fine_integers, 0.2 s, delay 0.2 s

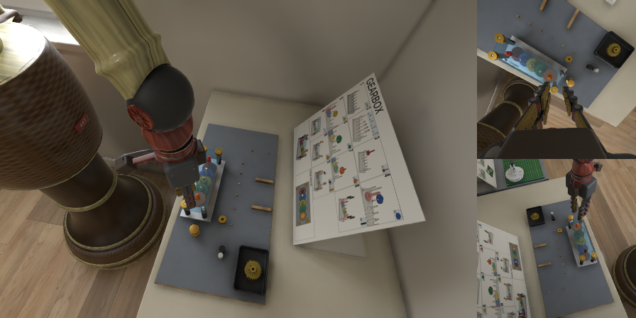R 558 -204 136, 0 0 -100, 48 -88 0, 28. Base. Camera 661 -419 606, 0 57 -82, 99 8 6
55783,-20425,13579,30427,7759,7,2786,0,0,0

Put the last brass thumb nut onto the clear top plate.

62857,-21031,11375,31432,-490,-53,2787,-12,-4,-1
